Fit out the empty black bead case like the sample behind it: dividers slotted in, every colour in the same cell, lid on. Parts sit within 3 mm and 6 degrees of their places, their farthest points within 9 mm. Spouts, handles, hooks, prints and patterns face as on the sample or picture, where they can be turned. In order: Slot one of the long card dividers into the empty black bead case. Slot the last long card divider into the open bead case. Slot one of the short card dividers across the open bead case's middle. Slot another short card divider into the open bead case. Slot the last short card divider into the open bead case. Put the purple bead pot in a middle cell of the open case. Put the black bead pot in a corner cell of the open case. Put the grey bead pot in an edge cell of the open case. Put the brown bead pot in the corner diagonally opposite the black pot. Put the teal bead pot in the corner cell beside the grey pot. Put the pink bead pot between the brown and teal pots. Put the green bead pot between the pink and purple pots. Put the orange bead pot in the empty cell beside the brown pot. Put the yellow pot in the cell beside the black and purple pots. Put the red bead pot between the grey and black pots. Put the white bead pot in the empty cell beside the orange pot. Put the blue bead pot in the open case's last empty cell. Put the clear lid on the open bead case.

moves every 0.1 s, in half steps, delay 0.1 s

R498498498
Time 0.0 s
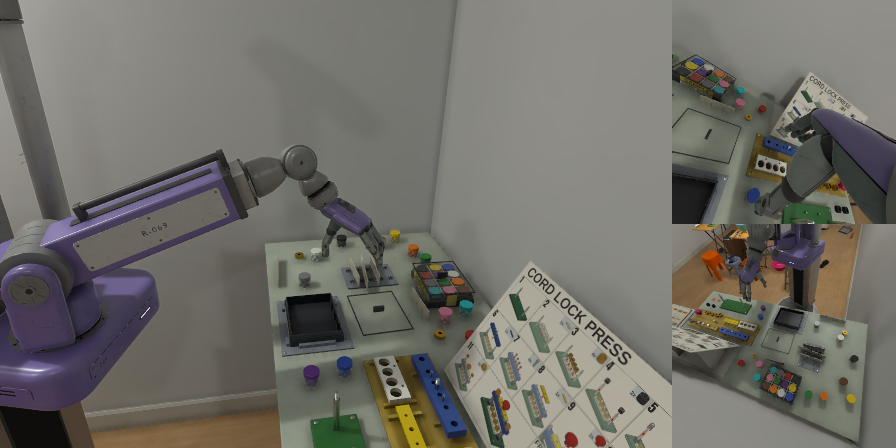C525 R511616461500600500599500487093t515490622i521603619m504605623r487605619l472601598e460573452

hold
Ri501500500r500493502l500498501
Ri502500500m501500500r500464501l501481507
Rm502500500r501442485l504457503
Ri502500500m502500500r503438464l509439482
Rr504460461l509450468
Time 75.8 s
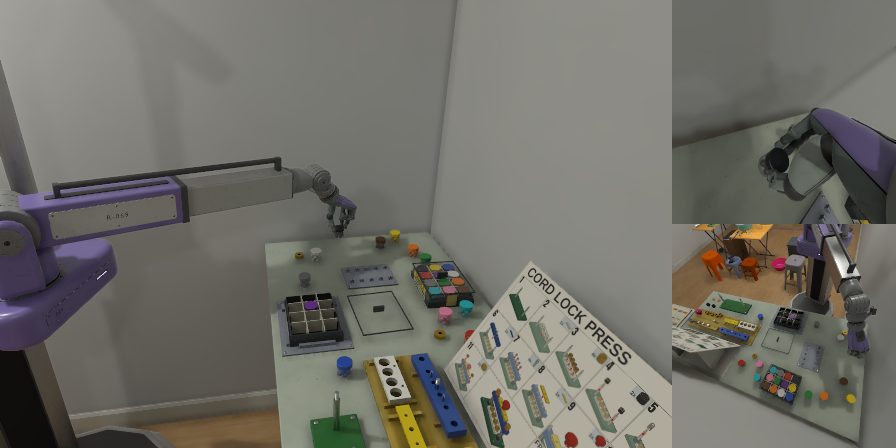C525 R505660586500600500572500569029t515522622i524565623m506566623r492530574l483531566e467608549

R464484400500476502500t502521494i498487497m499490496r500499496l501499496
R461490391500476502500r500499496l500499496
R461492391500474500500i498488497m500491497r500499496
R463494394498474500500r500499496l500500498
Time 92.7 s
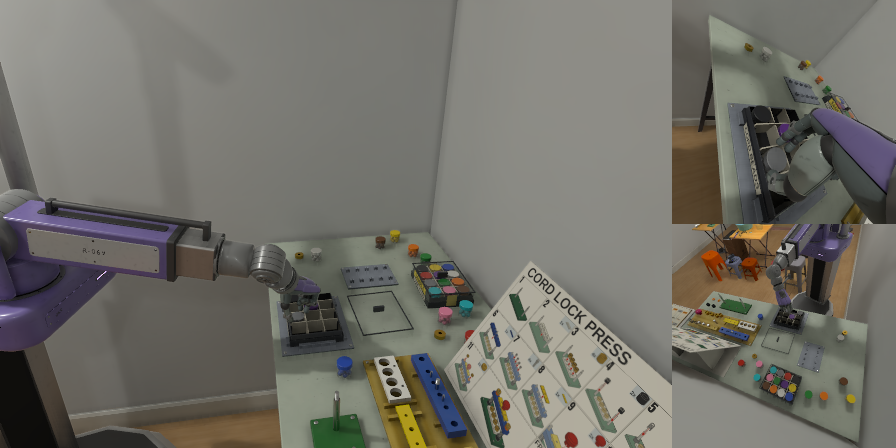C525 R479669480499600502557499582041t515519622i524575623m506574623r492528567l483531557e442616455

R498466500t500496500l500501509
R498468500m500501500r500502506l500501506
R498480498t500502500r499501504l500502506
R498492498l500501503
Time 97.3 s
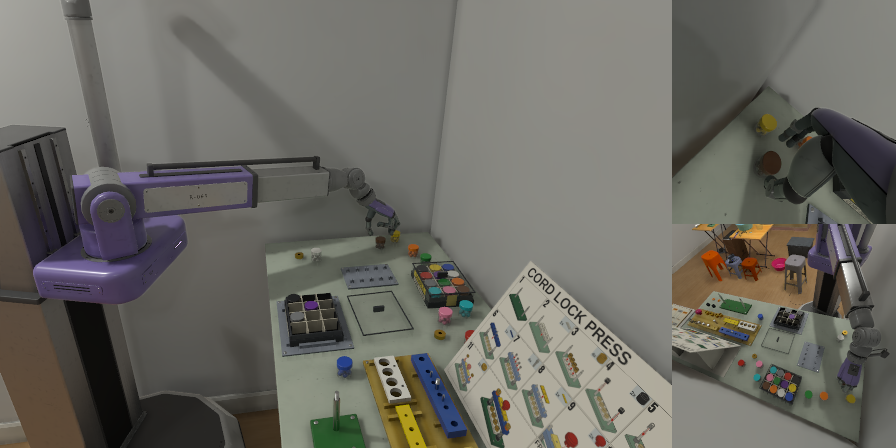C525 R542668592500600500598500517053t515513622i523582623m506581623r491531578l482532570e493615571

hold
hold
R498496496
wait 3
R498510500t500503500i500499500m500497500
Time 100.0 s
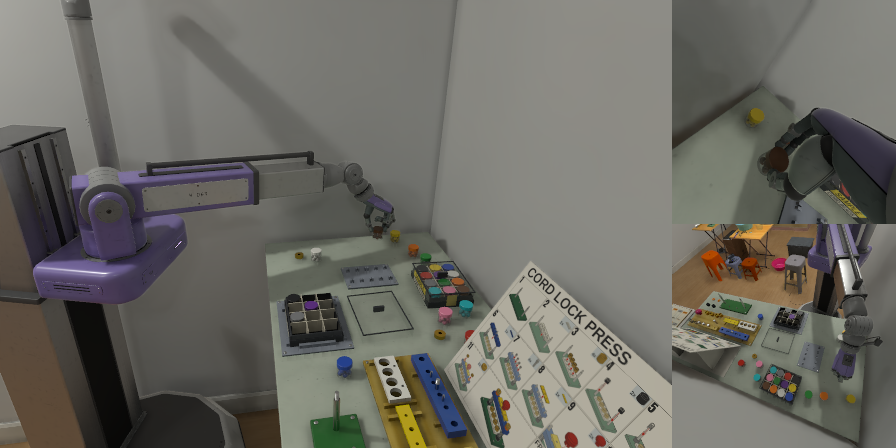C525 R538659581500600500597500525029t515522622i524566623m506565623r492530574l484531564e490608561

R464486398500482500500r500499496l500499496
R463488394500480500500t502519495i498490498m500491497r500499496
R463490392500478500500t502520494i498488497m500490496r500499496
R463492392500480500500r500499496l500501499
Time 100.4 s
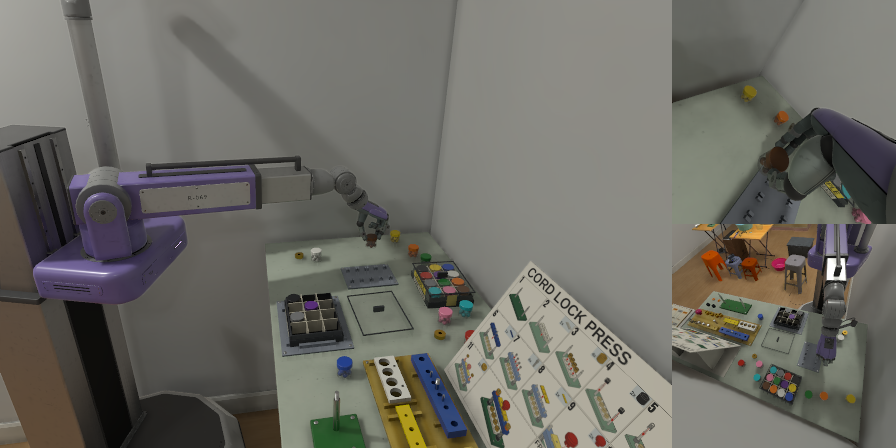C525 R530656560501600500593499537028t515523622i524566623m506566623r492529569l484530560e483605541

R461494391500480502500r500500496l501501499
R461496391500480502500i499489498
R461498391500480500500r500500497l500501499
R461498391498480500500
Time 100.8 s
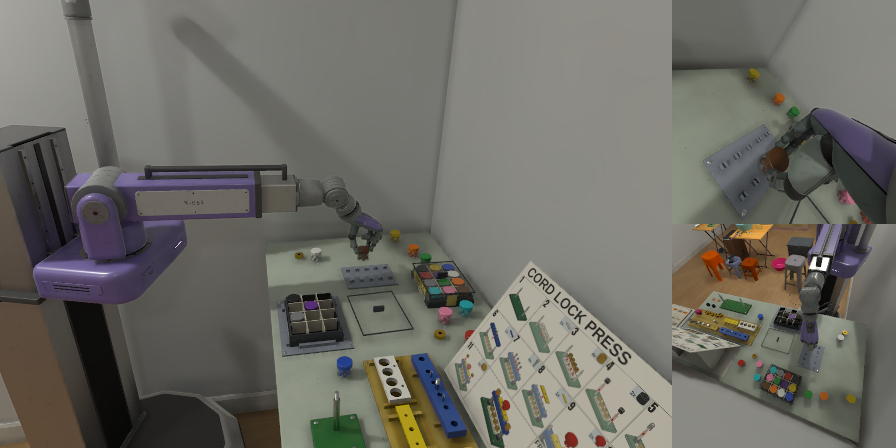C525 R523656538500600501586499551028t515523622i524566623m506565623r492528566l484530558e476605519

R463500394498480502500
R463500392500478502500r500501497
R463502392500478502500
R461504393498480500500
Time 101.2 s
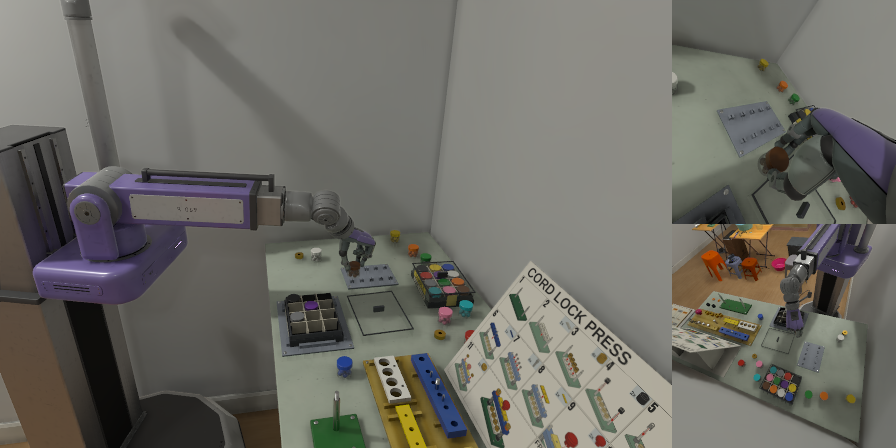C525 R515656516500600501578499563028t515523622i524566623m506565623r492529564l483531557e471605498

R461506391498480500500
R461508391500480502500
R463508392500480502500
R464508396498480502500
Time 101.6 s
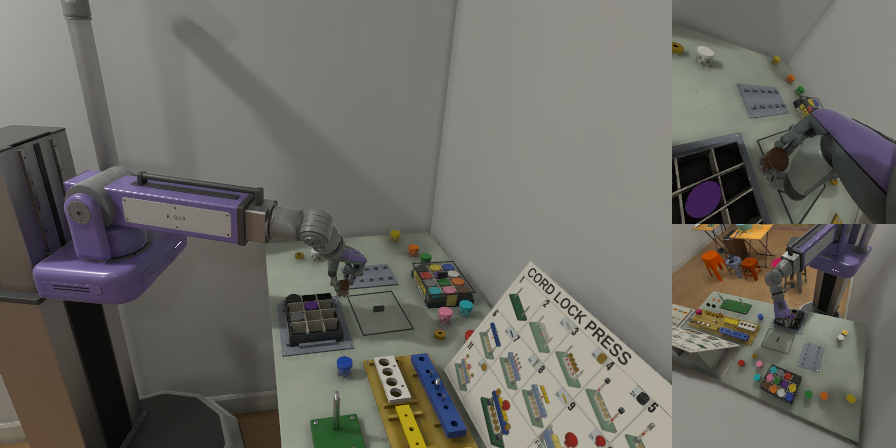C525 R507657494500600501568499573028t515523622i524566623m506565623r492529564l483531557e466606478

R468506402498482502500
R473504425498486502500
R481504448498490502500
R491502473498494502500
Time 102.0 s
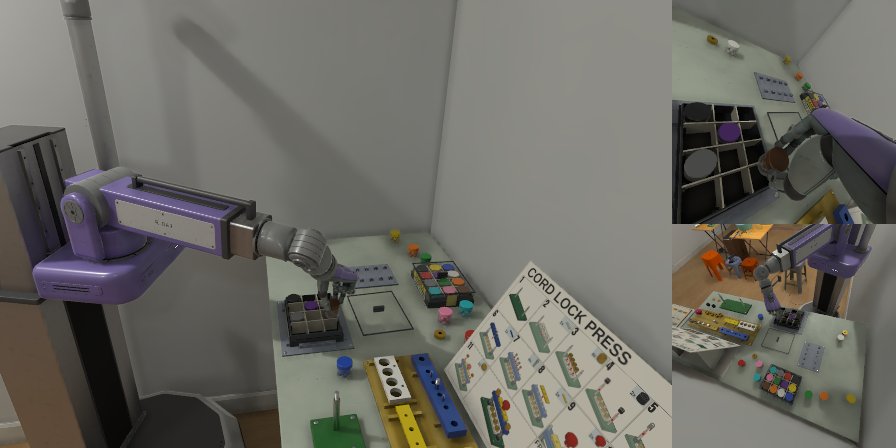C525 R501659476501600501559499581028t515523622i524566623m506565623r492529564l483531557e464607461

hold
hold
hold
hold
R498500500
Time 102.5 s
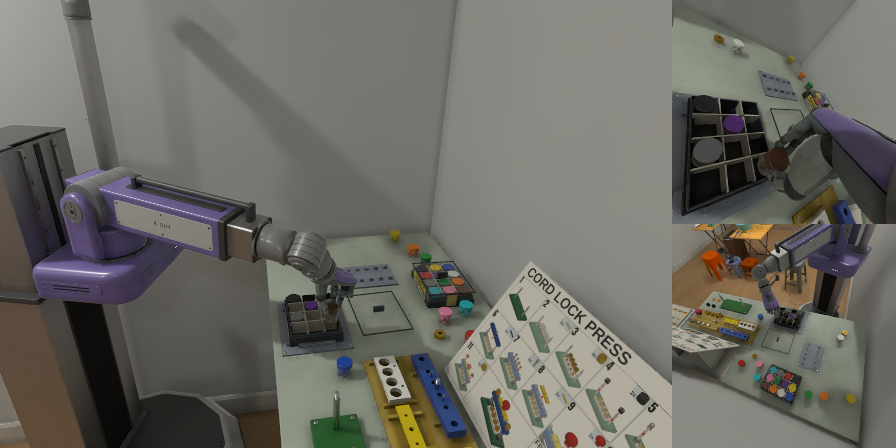C525 R500659474500600500557500582028t515523622i524566623m506565623r492529564l483531557e464607458

R498500502
hold
Rt503520494i498488497m500491497
hold
hold
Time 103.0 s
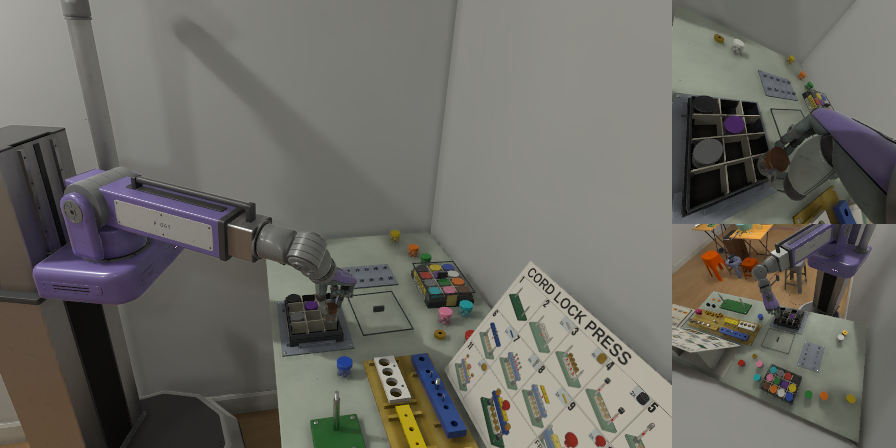C525 R500659474500600500557500582028t515523622i524566623m507565623r492529564l483531557e464607459

R502508500500500498500
R504518500500500496500
R504528500500500496500
R500534500
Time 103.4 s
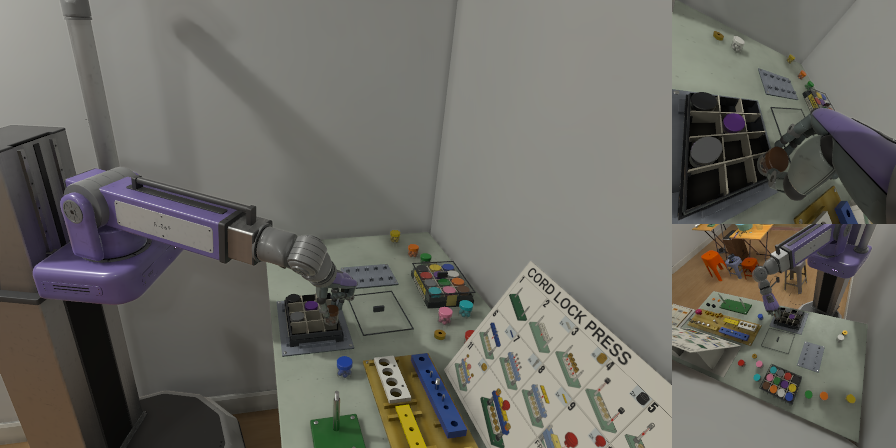C525 R501662474501600500557499582028t516523622i524566623m507565623r492529564l483531557e464609459

R498536500
R498530500
R500518500
hold
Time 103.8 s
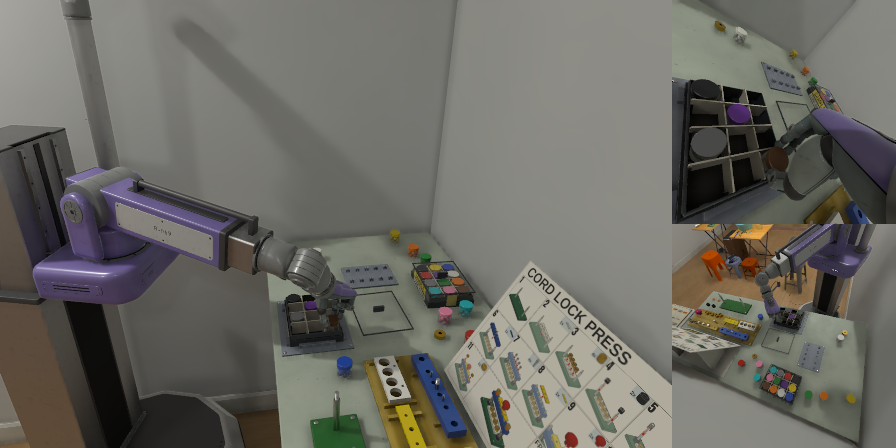C525 R501669475502600500557499582028t516523622i524566623m507565623r492529564l483531557e464615459

hold
R498500500t501516496i498491498m499493498
R498502500t500505499i499497499m500498499r500500499
Rt500499500i500501500m500501500r500500501l501500500
Rr499500500l499500500
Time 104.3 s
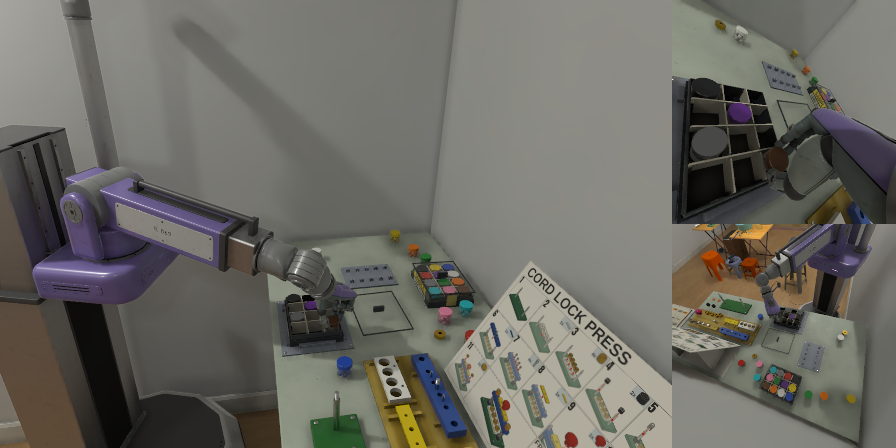C525 R501669475502600500557499582028t515523622i524566623m507566623r492529564l483531557e464616459

Rt500499500r500500499l499500500
Rt500498500i500501500m500500499r500500499l500500501
R500498498t501496501i500502500m500503500l501500500
R500494498t500492500i500508499m500509499r500500503l501500504
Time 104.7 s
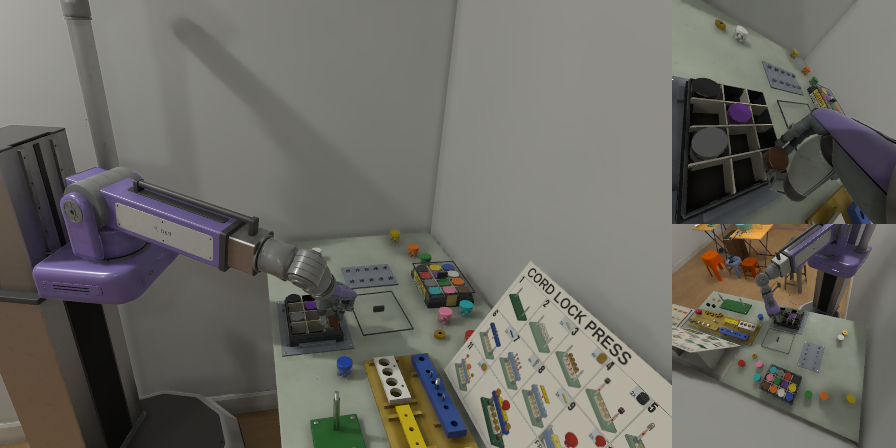C525 R501669475502600500557499582031t515522621i525568623m507568623r492529564l482531556e464616459

R502480500500502500500t500488500i499512499m500513500r500499506l500500504
R508468503500504500500t500491500i499511500m500511500r499501509l500501507
R523470506500510500500t500497500r499501506l500501509
R543480510500518500500t500501500r499502507l500501509
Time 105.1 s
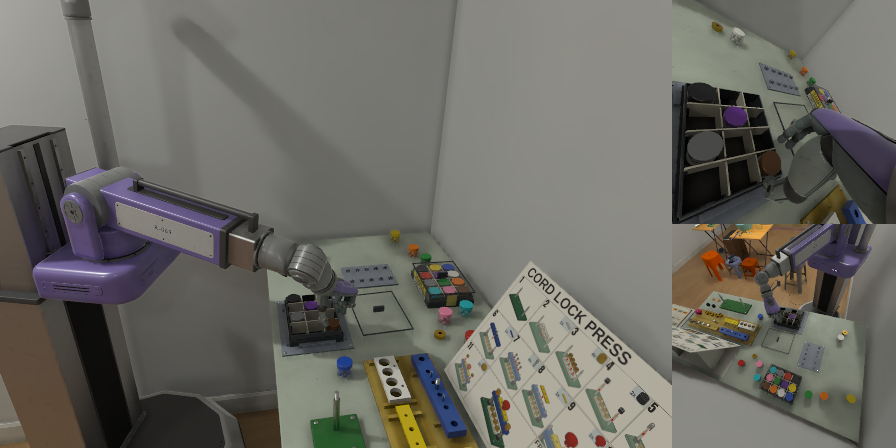C525 R502666475502600500558499581053t516511622i524579623m507579623r492528569l482531561e464613459

R565488517500528500500t499503500r500501503l500500505
R582494520500536498500r500501503l500500504
R592496523500540498500r500501502l500501502
R594496526500540498500l500501502
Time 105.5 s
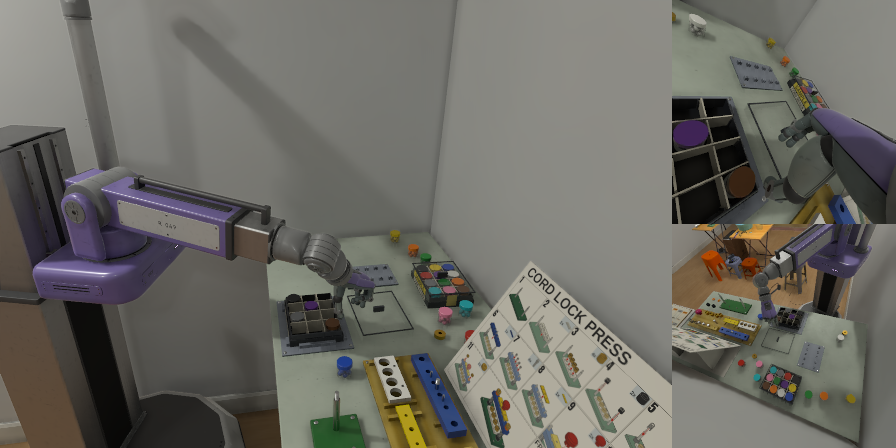C525 R514663478501600499572500569054t515513622i524582623m507581623r492530576l482532568e472611464

R594496526500540498500
R596496526500542498500l500500501
R596498526500542498500l500500501
R594498526500540498500
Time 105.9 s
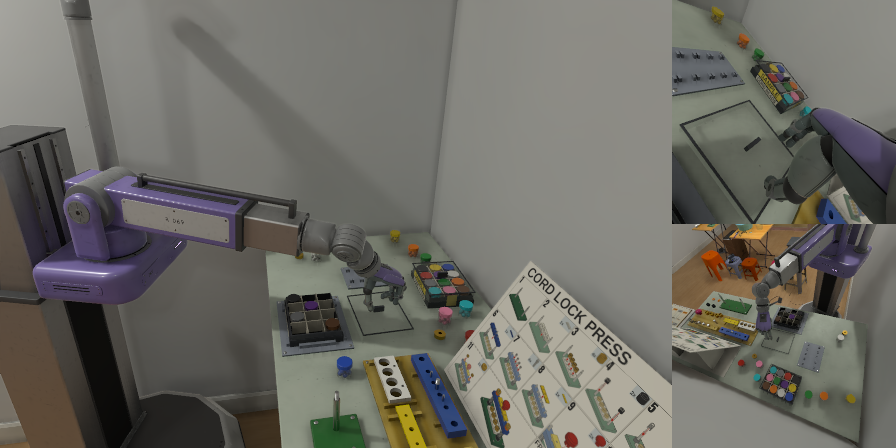C525 R532663483501600499587500549053t515513622i524582623m507582623r492531578l482532570e486610473

R594498524500540498500
R596498524500542498500
R596502526500542498500
R596504526500542498500
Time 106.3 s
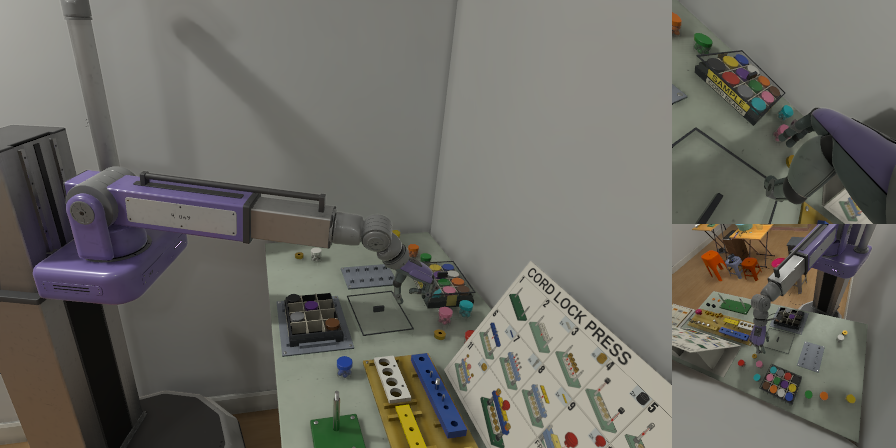C525 R554663488500600499598500518053t515513622i524582623m507582623r492531578l482532570e502610483

R594506524500542500500
R594506524500540498500
R592508523500538498500
R586510523500538498500
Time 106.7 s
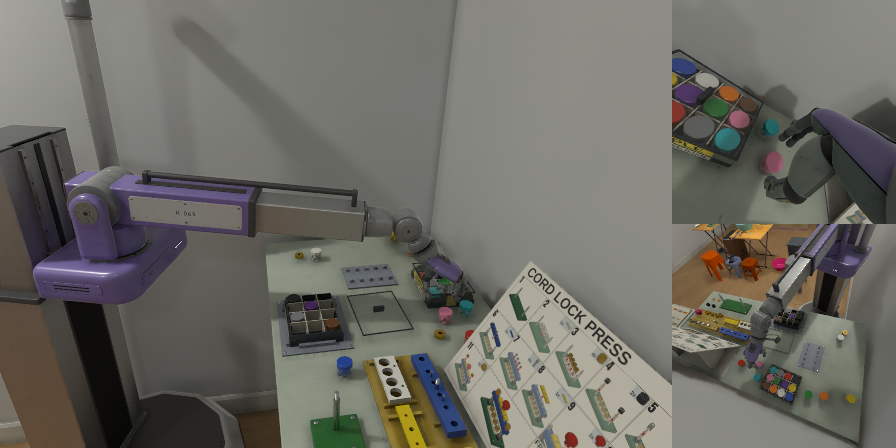C525 R574664494500600500599500488053t515513622i524582623m507582623r492531578l482532570e521612494

R566512519500530498500
R545512511500520498500
R522508504500510500500
hold
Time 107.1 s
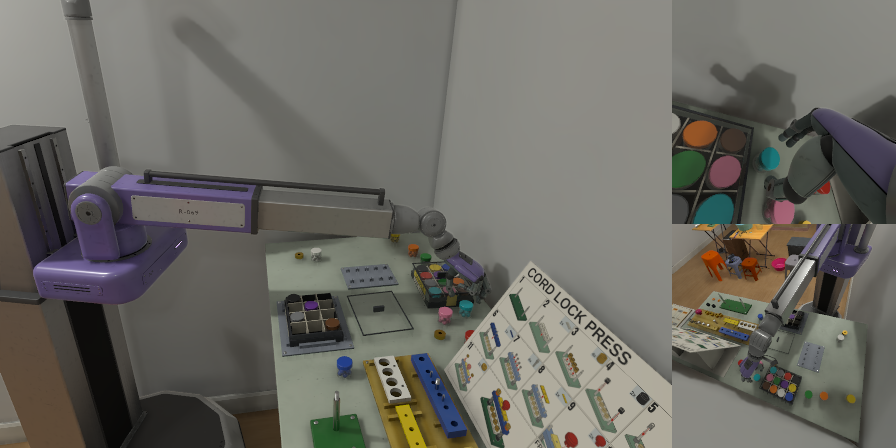C525 R589667498500600500595500467053t515513622i524582623m507582623r492531578l482532570e536614502

hold
hold
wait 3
R498496498
hold
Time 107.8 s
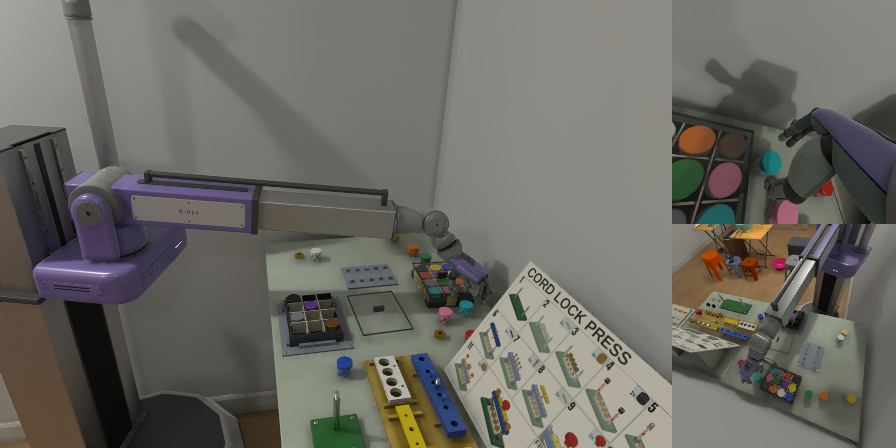C525 R590668498500600500594500466053t515513622i524582623m507582623r492531578l482532570e537615503

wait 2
R498510498t500503500i500499500m499497500
R498522498t500505500i500497500m499495500
R498526498
R498524500m500495500
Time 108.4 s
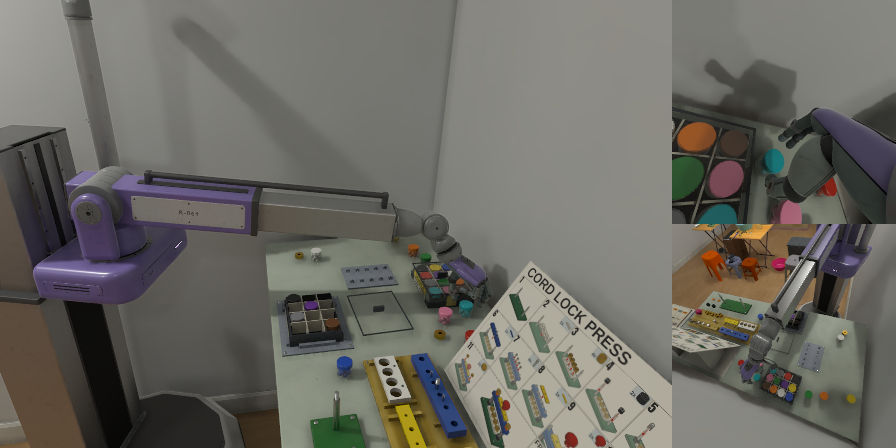C525 R590671498500600500594500466048t515516622i524580623m506578623r492531578l482532570e537617503

R498514500i500497500m500495500
Rm500495500
Rt500501500i500496500m500495500
Rt500502500i500494500m500495500
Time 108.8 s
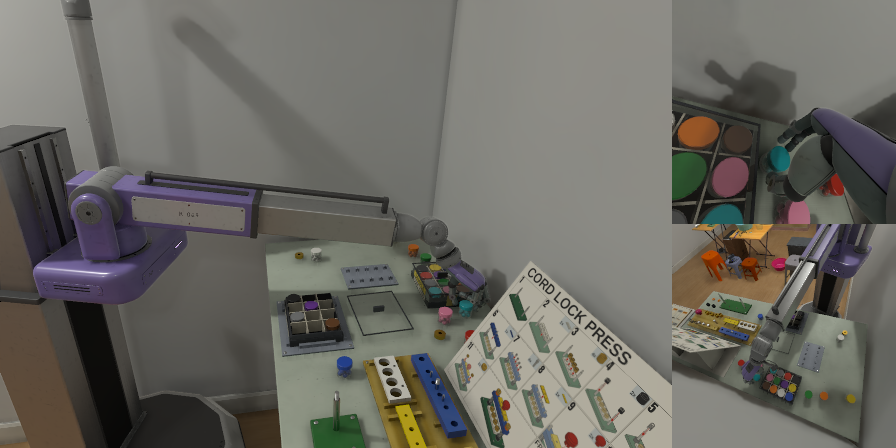C525 R590674498500600500594500466041t515519622i524577623m506572623r492531578l482532570e537620503

Rt500504500i500493500m500495500
Rt500504500i500493500m500495500
Rt500505500i500493500m500495500
Rt500499500i500493500m501500500
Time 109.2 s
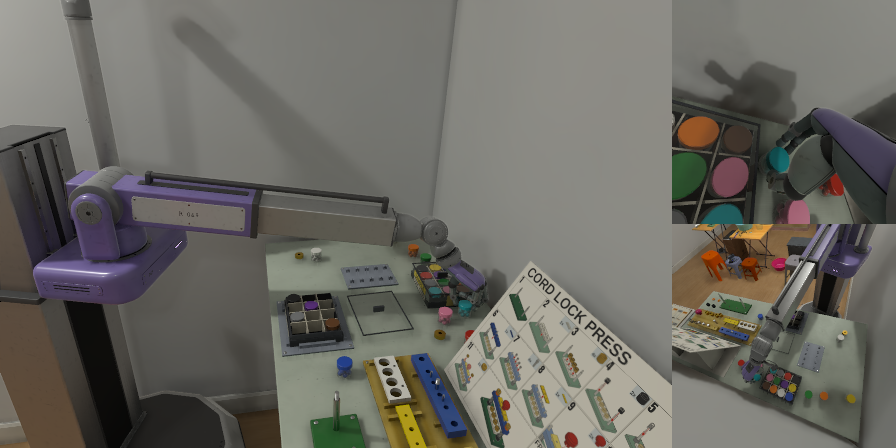C525 R590674498500600500594500466033t515521622i524570623m506568623r492531578l482532570e537620503

Ri500493500
R496494498t500507498i500496499m500496498r500500499
R494478497500502498500t501517497i499495499m499493498r500499496l501500497
R490456497500504498500t502517496l502499496
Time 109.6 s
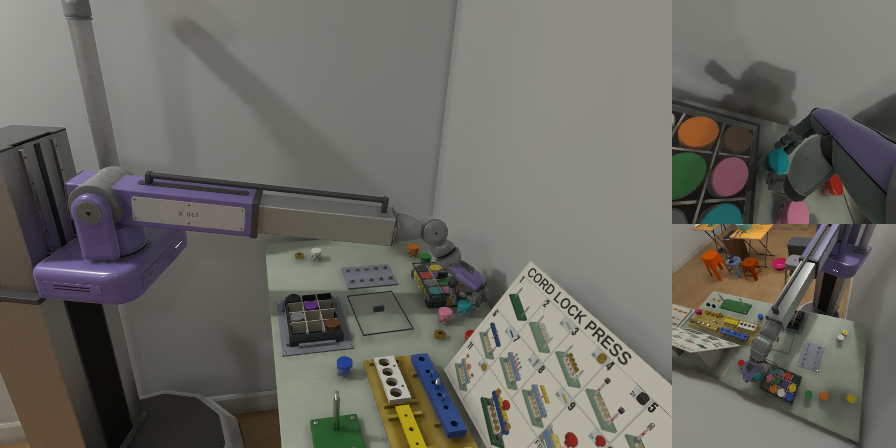C525 R590673498500600500594500466032t515519622i524565623m507567623r492531578l482532570e537620503

R477438494500510500500t502516496i499494498m500494498r500499496
R465432490500516500500i499492498m500492497r500499496l502499496
R451444487500524500500r500499496l501499496
R441466484500528500500t501516496i498491498m500491497r500499496l501499496
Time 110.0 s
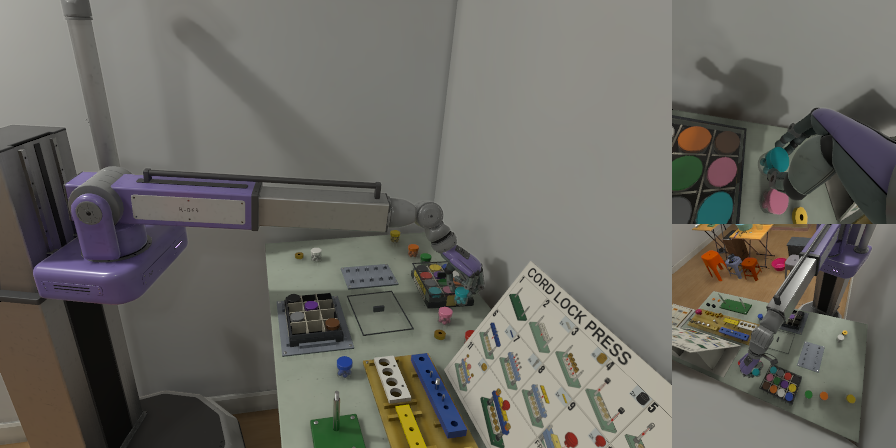C525 R585661497501600500591499458029t515523622i524566623m506566623r492530574l483531565e533611504

R432480481500532500500t502519495i498490498m500490497r500499496l501499496
R422486480500536502500t502521494i498489498m500489496r500499496l501500497
R416490479500540502500r500499496
R416492479498540500500r500499496l500500498
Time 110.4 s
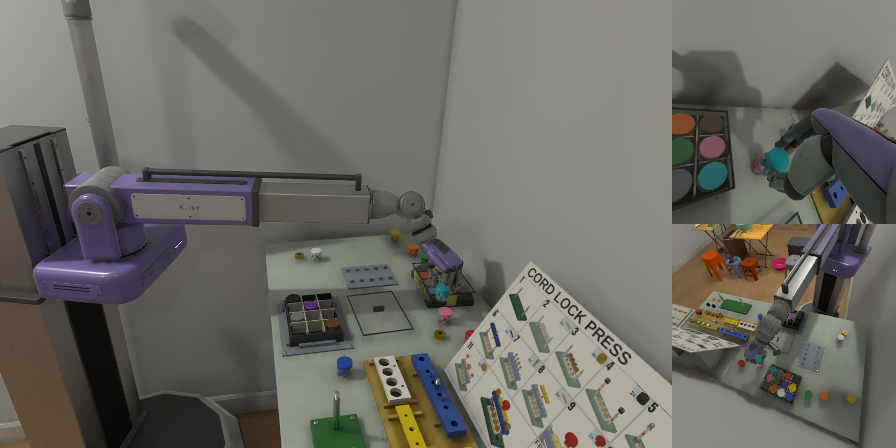C525 R570657493500600500578500437028t515523622i524566623m507566623r492529569l484530560e522606505

R414494477498540500500r500499496l500500498
R414494477500540502500
R416494477500540502500
R416496479500542502500r500500497l500501499
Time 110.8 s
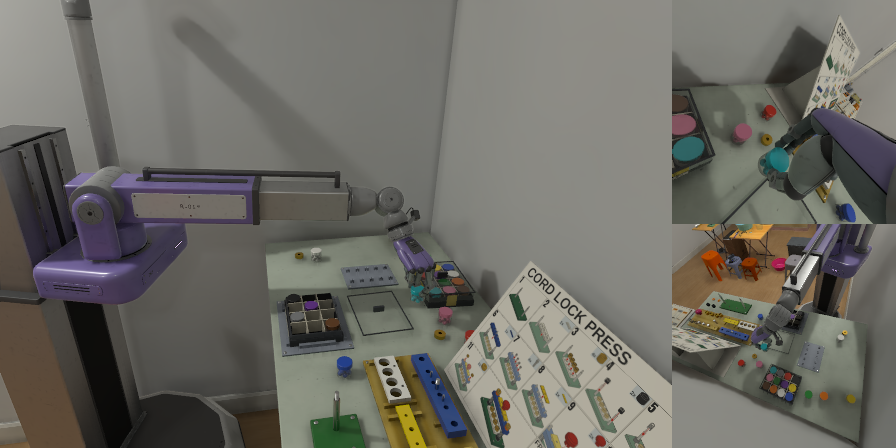C525 R553656488501600500557499418028t515523622i524566623m507566623r492528566l483530558e509605507

R414498479500542502500
R414498477500540502500
R414498477500540502500
R416500477500540502500
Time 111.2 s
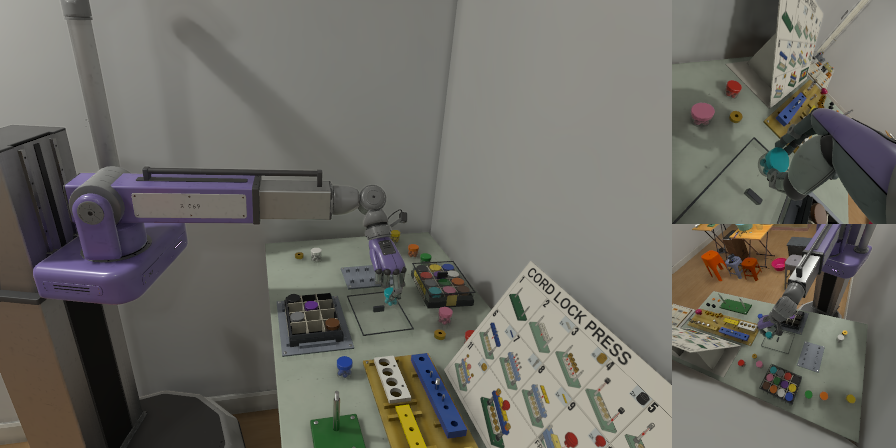C525 R535655484501600500530499405028t515523622i524566623m507566623r492528564l483531556e499605508

R414502479500542502500
R414504479500542502500
R414504477502540502500
R416504477502540502500
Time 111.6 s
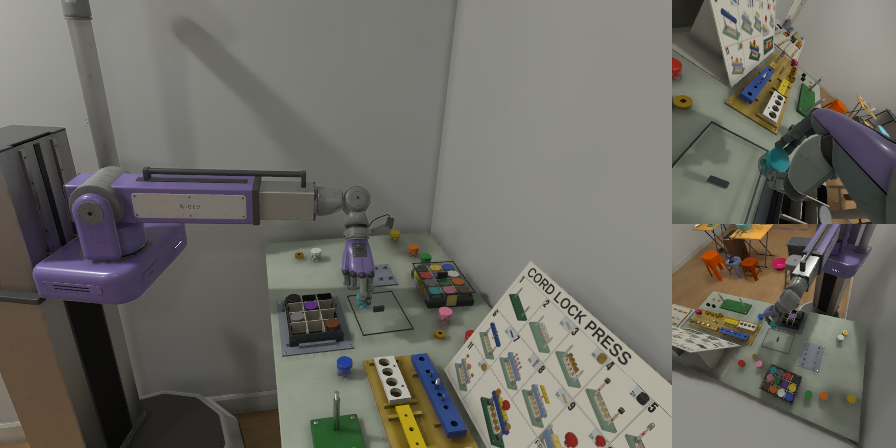C525 R520656480501600499505499400028t515523622i524566623m507566623r492528564l483531556e489605506

R414506477500542502500
R414506477500542502500
R416506477500540502500
R416506479500540502500
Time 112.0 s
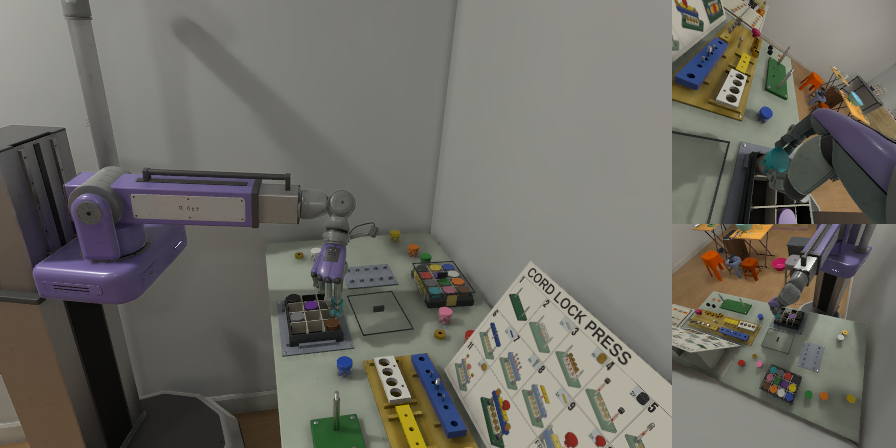C525 R500657475501600500473500404028t515523622i524566623m507566623r492528564l483531556e480606503

R420508480500540502500
R424508480502536502500
R439506484502528502500
R457502488500520500500
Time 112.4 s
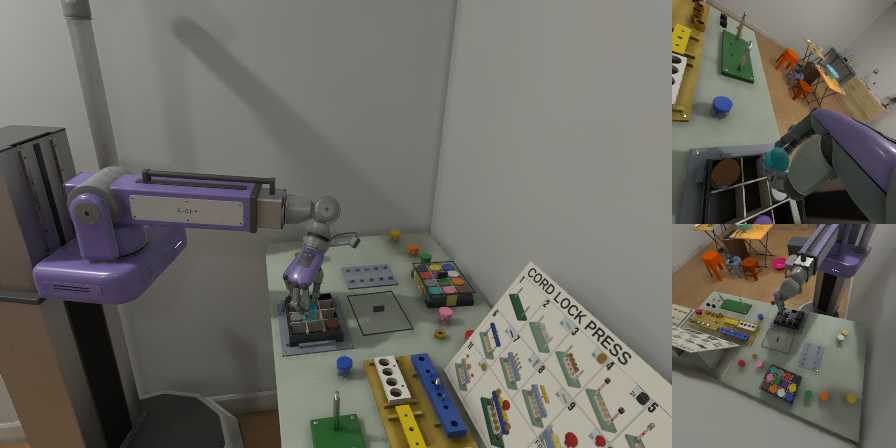C525 R484659472500600500448500414028t515523622i524566623m507566623r492528564l483531556e471607498

R479502494500510500500
R492500497
hold
R500498498500500502500
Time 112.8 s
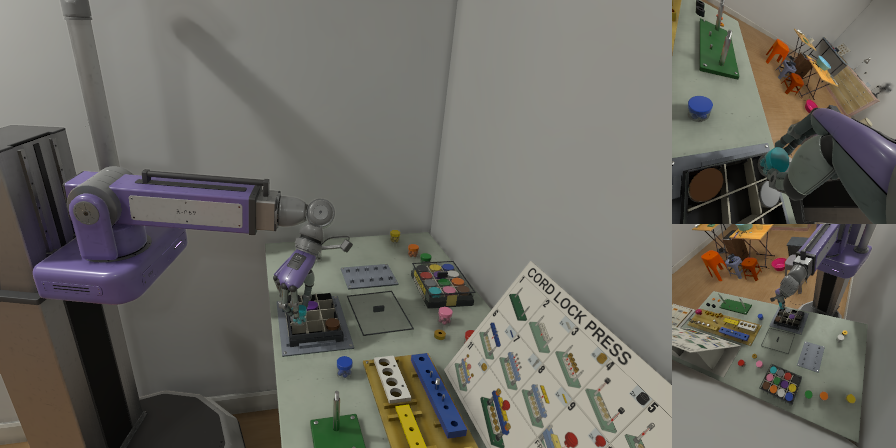C525 R480659470500600500443500418028t515523622i524566623m507566623r492528564l483531556e468607496

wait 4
R500500500
hold
hold
R498500500
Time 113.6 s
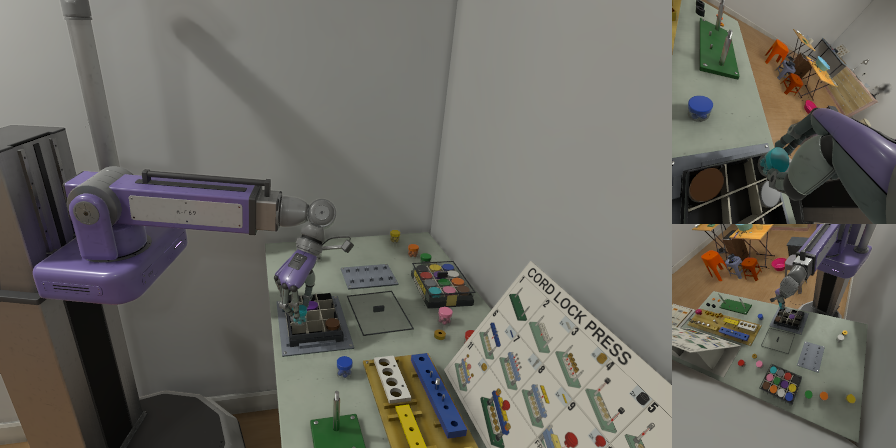C525 R480659470499600499443499418028t515523622i524566623m507566623r492528564l483531556e468607496

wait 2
R498508496502500502500
R497518494501500506500
R497530494
R498534496
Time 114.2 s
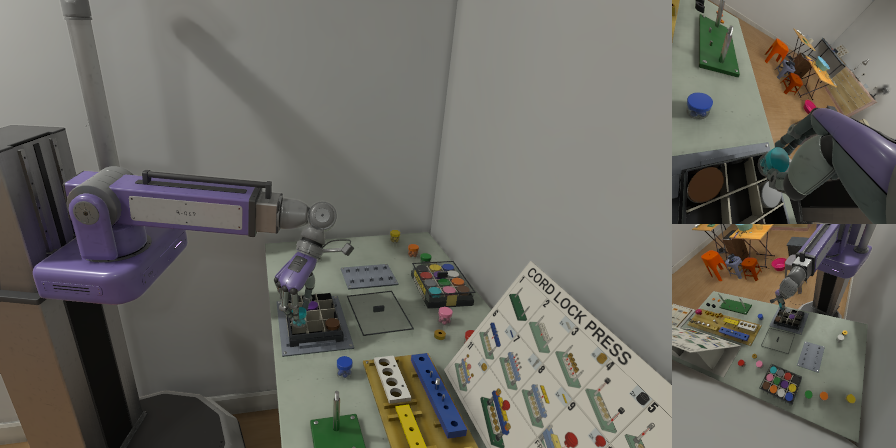C525 R480661470497600500443499418028t515523622i524566623m507566623r492528564l483531556e469609495

R498536498
R500530500
R500518500
hold
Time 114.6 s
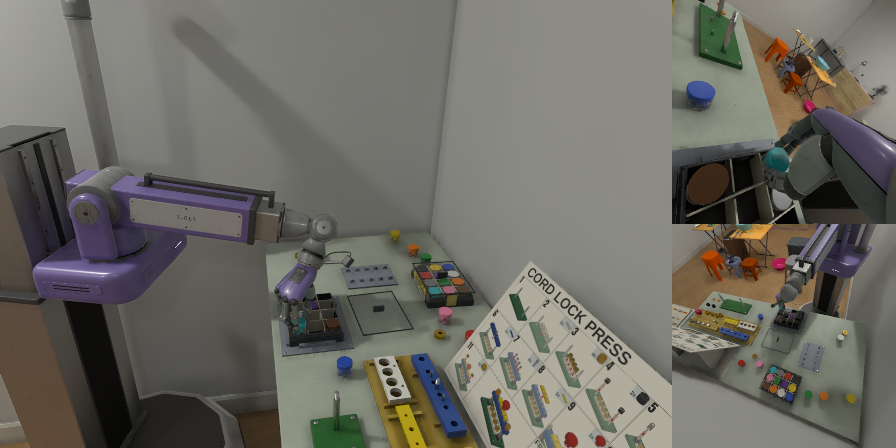C525 R480668470497600500443498418028t515523622i524566623m507566623r492528564l483531556e470615495

hold
R498502498t501510498i499494499m500494498
Rt499500500i500499500m499500500r500500499
Rt500499500i500501500m500501500r500500499
Rr499500500
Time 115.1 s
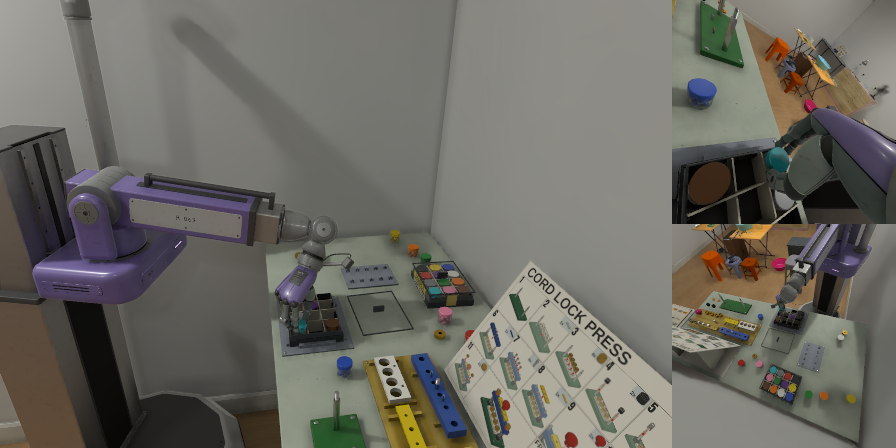C525 R480669470497600500443498418030t515522622i524567623m507567623r492528564l483531556e470616495

Rt500499500i500501500m501501500r499500500
Rt500498500r501500500
Rt500494500i499505499m500505499r500500501l500500501
R500496500t500491500i499512499m500511499r500501505l500500502
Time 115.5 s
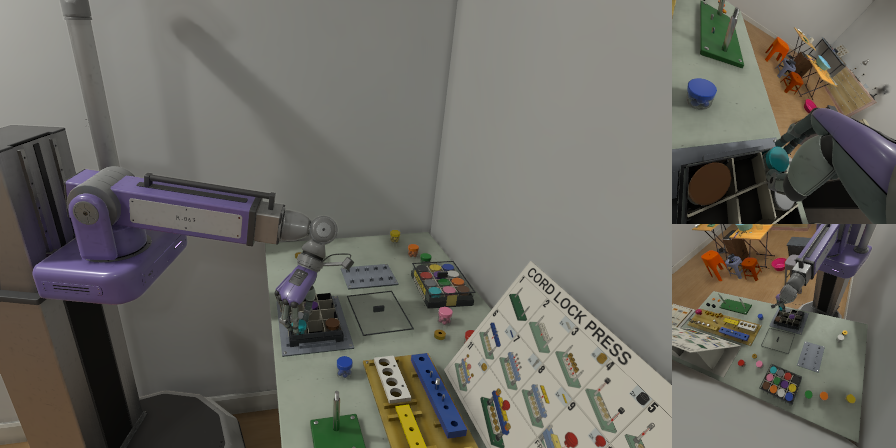C525 R480669470497600500443498418033t516521622i524569624m507569623r492528565l483531556e470616495

R504482500t499486500i499514499m499513499r499501506l500500508
R510468503500496502500t499490500i500509500m499509500r499503507l500499508
R530468505500490500500t499498500r499502508l500501509
R553478509500482500500t500503500l500501503
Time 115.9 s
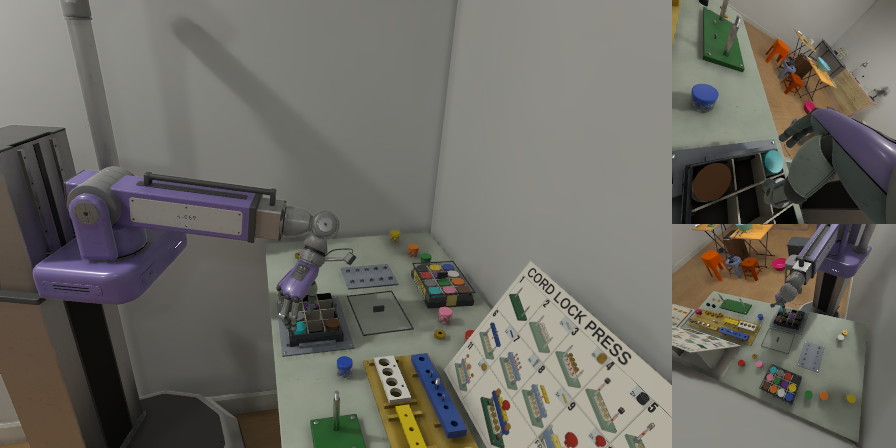C525 R482665470496600500444498417058t515509622i523582623m506581622r492530572l483530563e471613496

R581488516500474498500t500505500r500501503l500501503
R600494522500468498500r500501502l500501502
R610496523500464498500l499501505
R612496523500464498500
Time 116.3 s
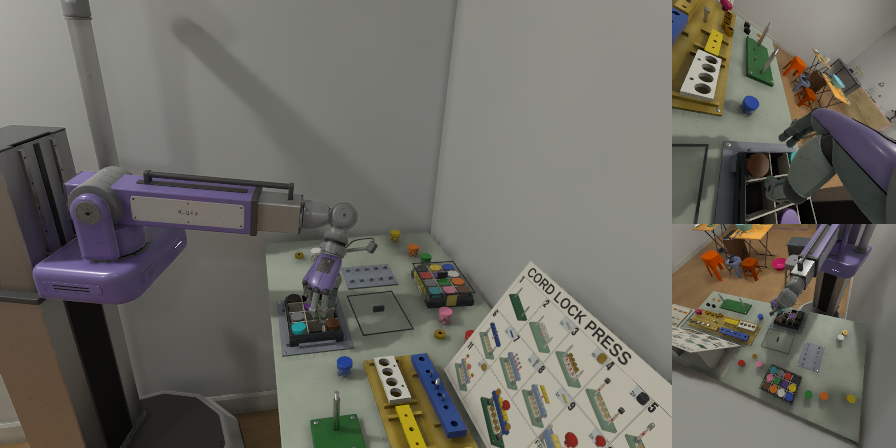C525 R497663473497600499458498409054t515513622i523582623m506582623r491531577l483531567e481611500

R612496523500464498500
R614496524500462496500
R614498524502462496500
R612500523502462496500
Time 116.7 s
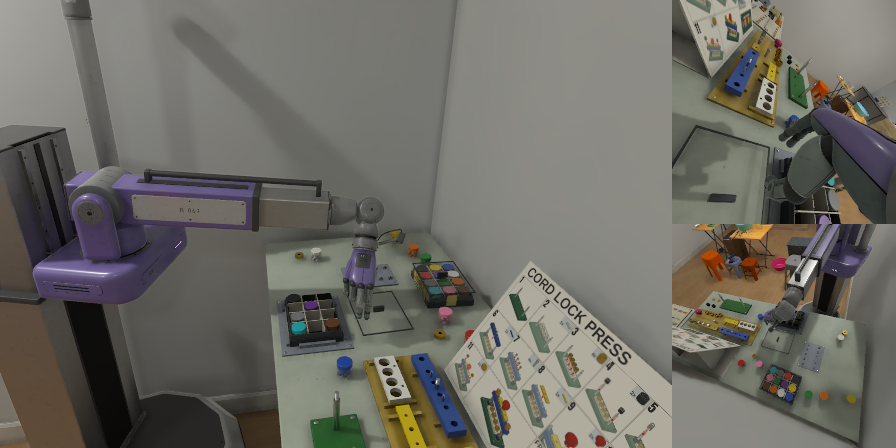C525 R520663479497600499483498401053t515514622i523582623m506582623r491532578l481532570e498611506

R612502523500462496500
R612502523500462496500
R612506523500464496500
R612508523502464496500
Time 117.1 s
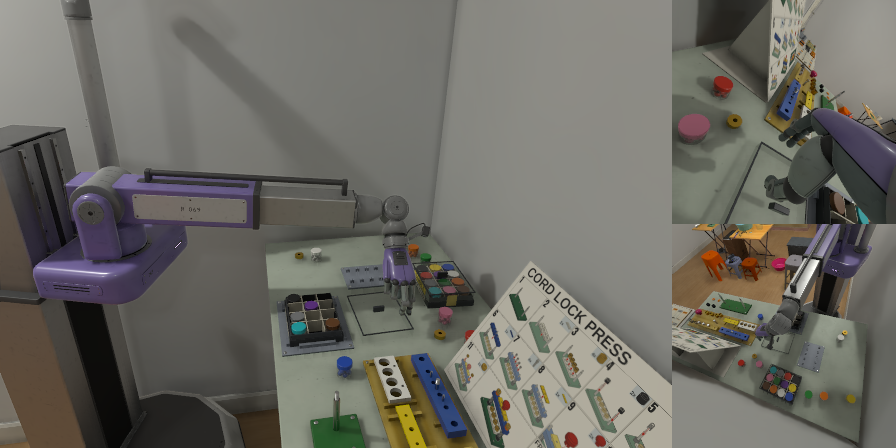C525 R547663484498600499513499401053t515514622i523582623m506582623r491532578l481532570e513611509

R608510521502464498500
R600512520502466498500
R577514516500474496500
R553512509500482496500
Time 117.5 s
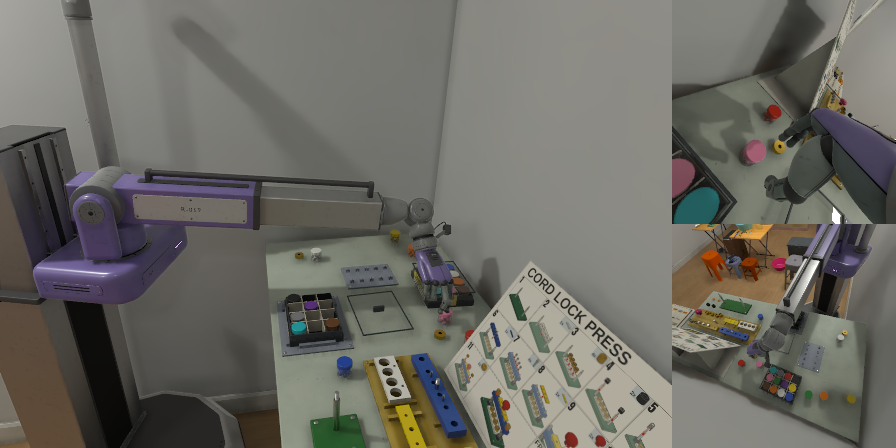C525 R569666489499600500537500407053t515514622i523582623m506582623r491532578l481532570e529613511

R526506503
R506502499502496498500
hold
hold
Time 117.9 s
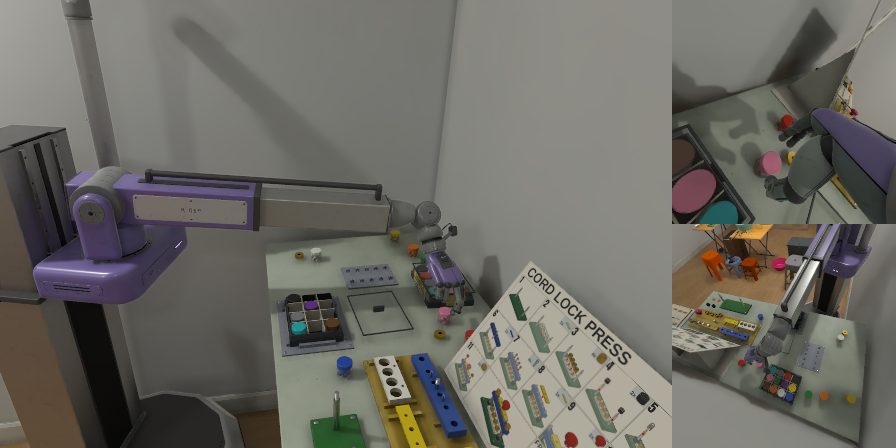C525 R574668490500600500542500409053t515514622i523582623m506582623r491532578l481532570e534615512

R498498500
hold
R498504500t500502500i500497500m500497500
R498514500t500504500i500495500m500495500
R500524500
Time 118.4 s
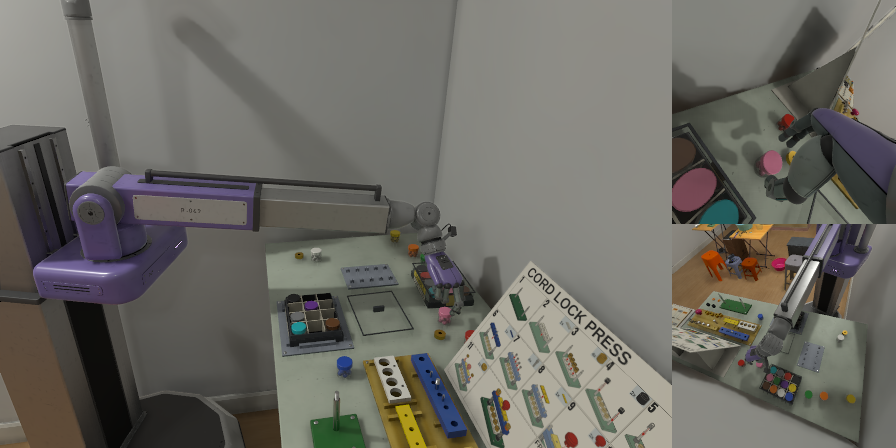C525 R574669490500600500542500409051t515514622i523581623m506580623r491532578l481532570e534615512

R498526498i500495500m500496500
R498518498i500495500m500496500
R498506498t500501500i500495500m500496500
Rt500502500i500495500m500496500
